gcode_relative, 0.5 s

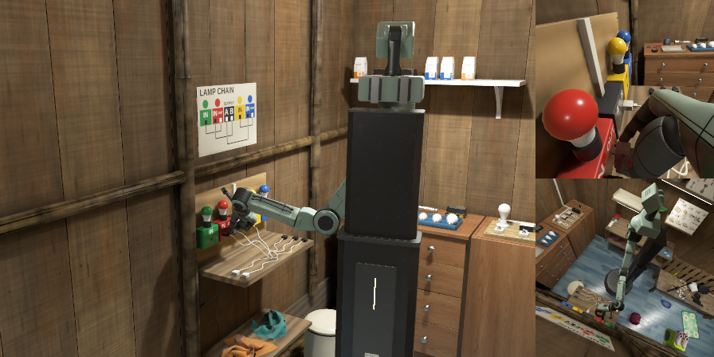R 215 652 127, 16 58 -80, 92 -37 -9, 7, tips 15 38 147, 21 75 150, 8 54 76, -13 51 68. Base. Camera -1783 -186 843, 92 32 -22, 32 -95 0

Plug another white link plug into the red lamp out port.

G91 G1 X0.3 Y5.5 Z-0.6 A0.7 B3.3 C-4.6 S0.0
M100 (thumb) -0.7 3.4 -2.1
M100 (index) 0.5 -3.3 -2.0
